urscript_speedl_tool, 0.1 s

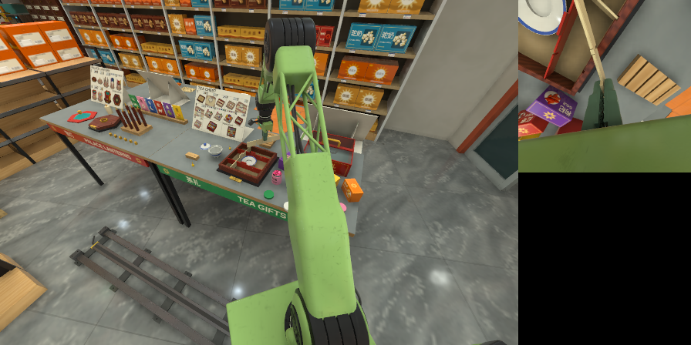R 34 654 969, 2 100 1, -38 0 93, 3. Base. Head -16 43. Camera 745, 0 69 73, 100 0 0

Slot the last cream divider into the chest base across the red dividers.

speedl(in_tool([0.123, -0.119, -0.017, -0.03, 0.00, -0.71]), a=5)
rq_move(255)
set_base([0.000, 0.000, 0.00])
set_head([0.00, 0.00])
